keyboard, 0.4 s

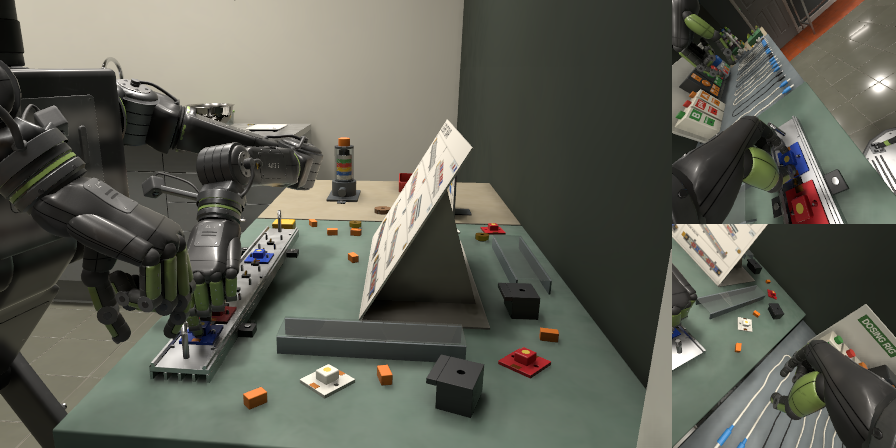R -168 217 435, 0 100 -1, 99 0 13, 15, tips 15 26 124, 15 68 125, 6 44 75, -10 40 66, -21 39 60. L -183 330 669, -1 100 -2, 5 2 100, 7, tips 15 -32 124, 16 -62 125, 7 -45 62, -10 -43 56, -22 -41 51. Base. Camera 368, 0 28 96, 100 0 0

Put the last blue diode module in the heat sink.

R> d21 r11 w19 q3 x1 L> f3 z2 thumb -5 34 14 index -5 -33 15
